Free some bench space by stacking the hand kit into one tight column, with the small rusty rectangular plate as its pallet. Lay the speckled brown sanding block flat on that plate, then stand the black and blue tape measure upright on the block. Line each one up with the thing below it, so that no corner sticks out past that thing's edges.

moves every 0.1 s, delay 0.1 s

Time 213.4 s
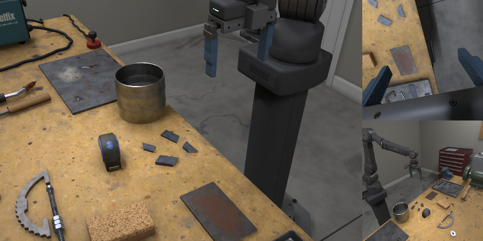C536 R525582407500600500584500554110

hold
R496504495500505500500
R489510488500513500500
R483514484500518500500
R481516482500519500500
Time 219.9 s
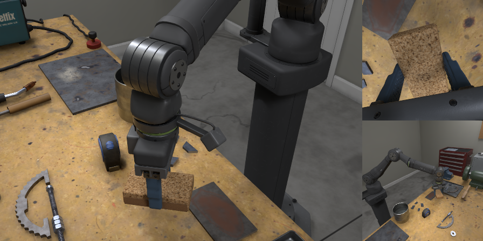C536 R492618363500600500481500402061

R521498505500519500500
R522500506501519500500
R522501505500519500500
R522503505500518499500
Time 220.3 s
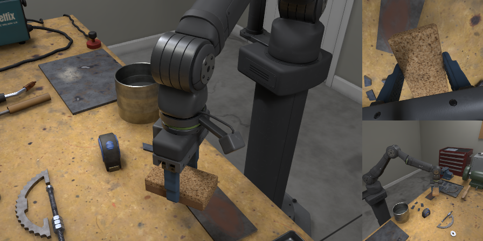C536 R502617365500600500455500411061

R520504505500518499500
R521507505500519500500
R521509505500519500500
R518512505500519500500
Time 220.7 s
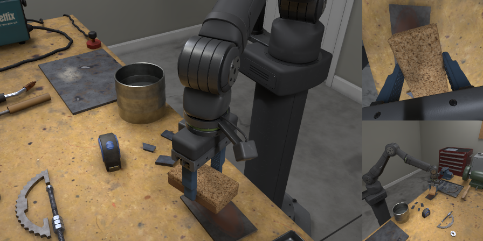C536 R511619368500600500432500427061

R514516504500518500500
R511519502500515500500
R507519501500511500500
R504513501500506500500
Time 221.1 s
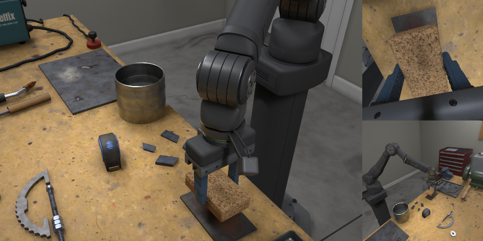C536 R516626369500600500416500445061

hold
hold
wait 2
R500506500
R500511500
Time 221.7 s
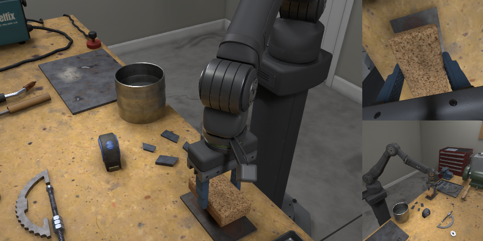C536 R517629369500600500415500448061

R500513500
R500511500
R500510500
R500508499
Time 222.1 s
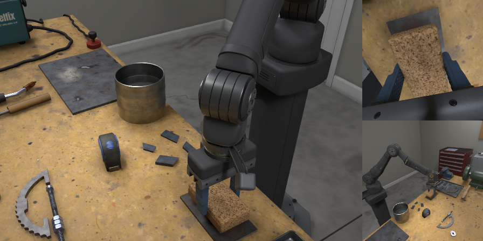C536 R517633369500600500415500448061

R500506499
R500504500500500500529
R500502500
hold
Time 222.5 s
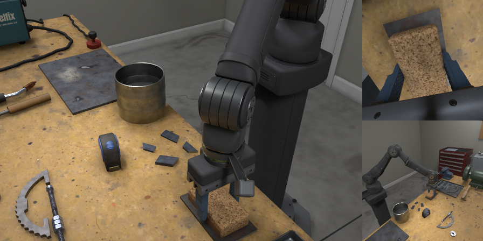C536 R517636369500600500415500448061

hold
hold
hold
hold
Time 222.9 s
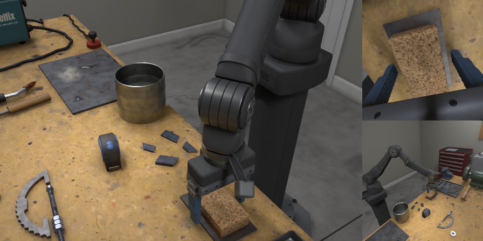C536 R517636369500600500415500448090

hold
R497486502
R492471505
R482463510500502500500
R472465516500504500500
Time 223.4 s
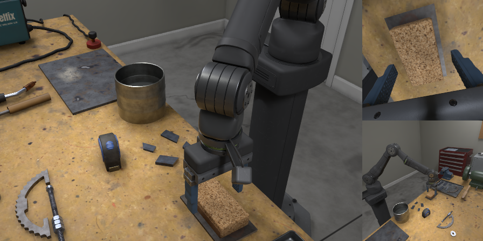C536 R514629370500600500415500448090

R463471521500505500500
R457477525500505500500
R456485525501505500500
R454488527501505500500
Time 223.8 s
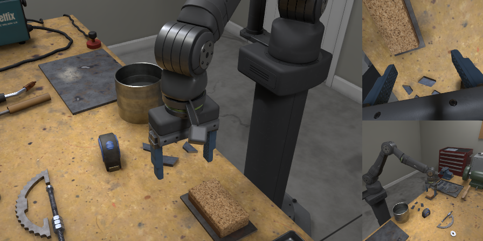C536 R498617379500600500411500454090

R453493527500505500500
R454496526500504500500
R453498526500504500500
R456499525500504501500
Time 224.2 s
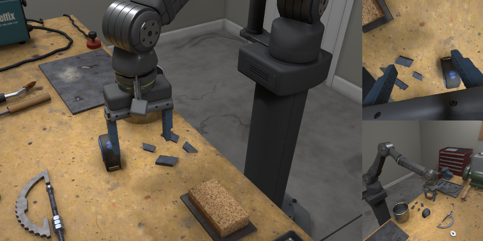C536 R478614390501600500408500460090

R463501522500504501500
R472502516500503500500
R484501509501502500500
hold
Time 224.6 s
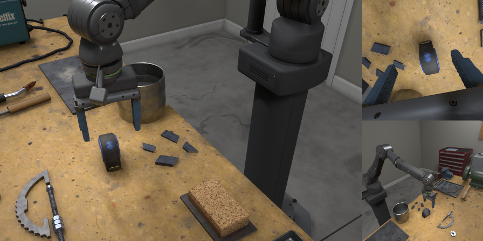C536 R464614399501600500406500465090

hold
hold
R497508507500499500468
R494517514500497500500
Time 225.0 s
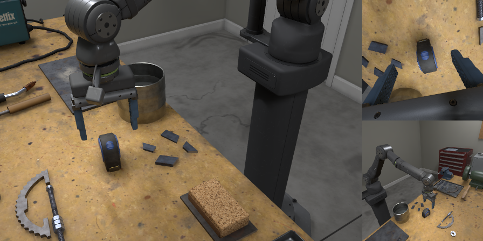C536 R463615399500600500406500465090

R493526516500497500500
R495531513499498500500
R496532509
R498528504
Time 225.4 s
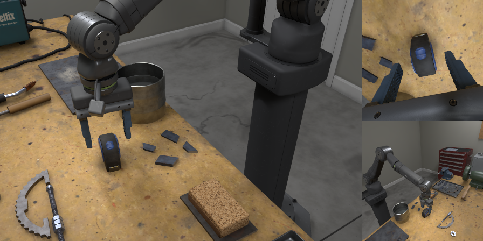C536 R461626405500600500408500462060

R499523502
R500515501
R500509500
hold
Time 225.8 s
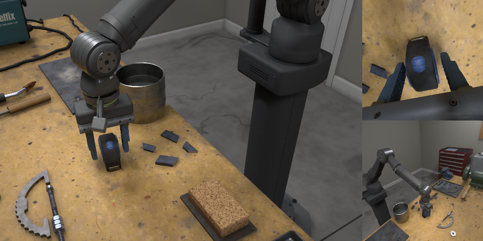C536 R461635406500600500408500462058

hold
R500499500500500500460
R500500500500500500460
R500500500500500500460
hold
R500500500500500500460
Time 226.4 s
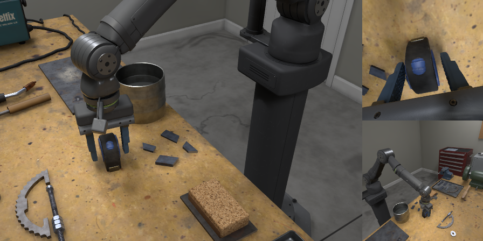C536 R461635406500600500408500462052

R500500500500500500468
hold
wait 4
R503486498
R508473495
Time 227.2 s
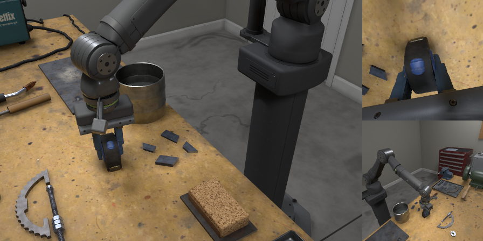C536 R461635406500600500408500462032

R518464488500498500500
R527465482501497500500
R535469476500497500500
R539476474500497500500
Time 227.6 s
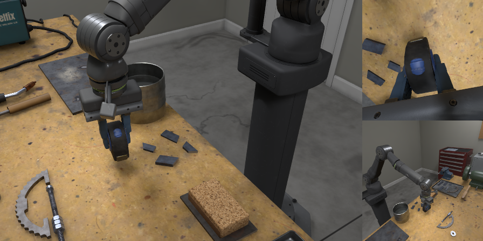C536 R467623401500600500408500460032

R542483472500497500500
R543487471500497500500
R542491472500497500500
R542495472500497499500
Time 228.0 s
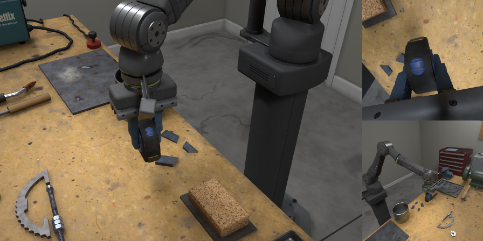C536 R485615390500600500410500456032

R543498471500497499500
R543501471500497500500
R543505472500496500500
R537510475
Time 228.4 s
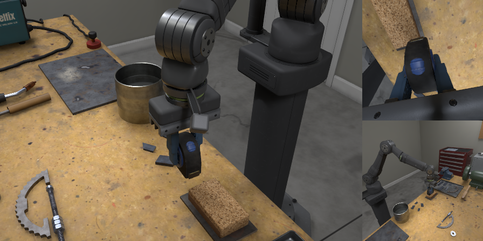C536 R504614378500600500412500452032

R530516480500498500500
R519517487499498500500
R509511494
hold
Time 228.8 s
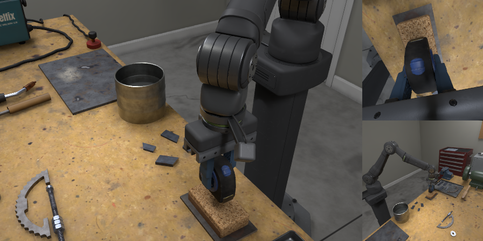C536 R516620369500600500414500449032

hold
hold
hold
R500505500
R500510500
